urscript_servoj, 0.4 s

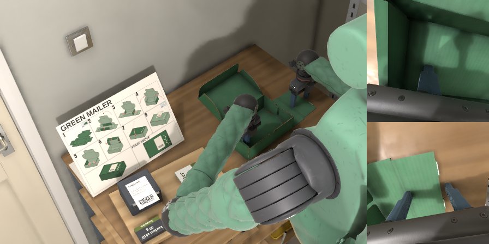R joints 12 28 -13 89 32 -94 1, 700 -401 15, -1 6 -100, 16 -98 -6, 70. L joints 30 13 -62 89 33 -89 67, 638 -96 15, 1 -6 -100, 15 -99 6, 0. Torso joints 917. Base. Camera -336 614 1515, 60 -28 -75, -49 -87 -7
servoj([0.2015, 0.4805, -0.2192, 1.5477, 0.5657, -1.6415, 0.0219]) # right
rq_move(92) # right
servoj([0.5244, 0.2300, -1.0764, 1.5514, 0.5805, -1.5591, 1.1768]) # left
rq_move(255) # left
set_torso([0.917])
set_base([0.000, 0.000, 0.0000])

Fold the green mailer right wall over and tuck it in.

servoj([0.1987, 0.4714, -0.2274, 1.5556, 0.5595, -1.6420, 0.0338]) # right
servoj([0.5178, 0.2272, -1.0813, 1.5328, 0.5754, -1.5386, 1.1718]) # left
rq_move(254) # left
set_torso([0.916])
set_base([0.000, 0.000, -0.0001])
